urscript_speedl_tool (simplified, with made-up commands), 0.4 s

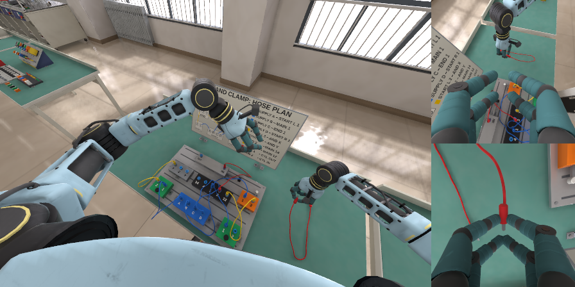R 378 667 194, -6 100 -6, -75 0 67, 5, tips 19 -10 130, 19 12 130, -19 5 130, -19 -5 130. L 122 374 273, 68 71 -19, -26 0 -96, 14, tips 18 15 131, 19 -15 131, -19 -15 131, -19 15 131. Base. Camera 767, 0 81 59, 100 0 0

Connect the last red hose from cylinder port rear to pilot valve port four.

right: speedl(in_tool([0.065, 0.103, -0.092, -0.24, 0.30, 1.38]), a=5)
right: rq_move(255)
right: set_thumb([0.000, 0.000, 0.000])
right: set_index([0.000, 0.000, 0.000])
right: set_middle([0.000, 0.000, 0.000])
right: set_ring([0.000, 0.000, 0.000])
left: speedl(in_tool([-0.011, 0.000, 0.066, 0.00, 0.00, 0.00]), a=5)
left: rq_move(222)
left: set_thumb([0.000, 0.000, 0.000])
left: set_index([0.000, 0.000, 0.000])
left: set_middle([0.000, 0.000, 0.000])
left: set_ring([0.000, 0.000, 0.000])
set_base([0.000, 0.000, 0.000])
